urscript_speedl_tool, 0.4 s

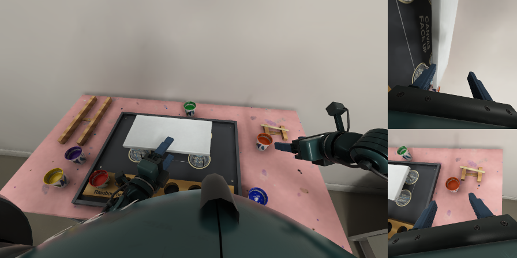R 287 408 289, -17 77 62, 97 0 26, 72. L -76 444 288, 40 15 90, 6 -99 13, 72. Base. Head 6 50. Camera 554, 0 77 64, 100 0 0

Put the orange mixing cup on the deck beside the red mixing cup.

speedl(in_tool([0.055, 0.008, 0.209, -0.05, -0.01, 0.03]), a=5) # right
rq_move(101) # right
speedl(in_tool([0.100, 0.153, -0.041, -0.61, -0.32, 0.85]), a=5) # left
rq_move(87) # left
set_base([0.000, 0.000, 0.000])
set_head([0.00, 0.00])
